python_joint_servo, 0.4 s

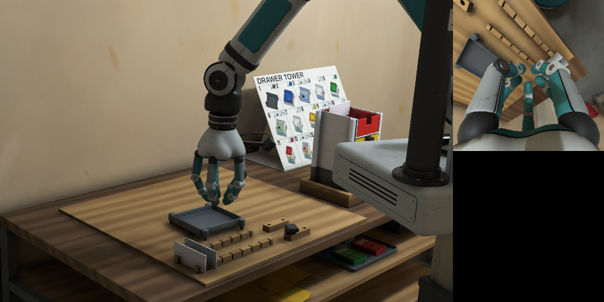R joints -49 29 116 1 35 -54, 371 356 938, -1 0 -100, -20 98 0, 25, tips 0 -21 146, 19 -6 146, 12 17 146, -12 16 147, -19 -6 147. Torso joints 745. Base. Camera -932 890 1447, 89 -37 -28, -37 -93 5
arm.servo_j([-0.848, 0.514, 2.017, 0.013, 0.611, -0.936])
arm.gripper.move(0.025)
arm.move_thumb(0.000, -0.021, 0.146)
arm.move_index(0.019, -0.006, 0.146)
arm.move_middle(0.012, 0.017, 0.146)
arm.move_ring(-0.012, 0.016, 0.147)
arm.move_little(-0.019, -0.006, 0.147)
torso.move(0.745)
base.move(0.000, 0.000, 0.000)

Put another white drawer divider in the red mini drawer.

arm.servo_j([-0.965, 0.640, 1.934, 0.001, 0.567, -0.957])
arm.move_little(-0.019, -0.007, 0.147)
